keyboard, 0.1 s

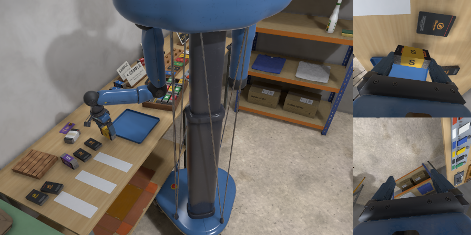R 356 788 1532, 6 95 32, -71 -18 68, 94. L -404 954 1080, 10 99 13, -78 0 62, 89. Base. Camera 1040, -2 63 77, 100 3 0

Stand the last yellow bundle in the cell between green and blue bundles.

L> d1 r6 w24 e3 x10
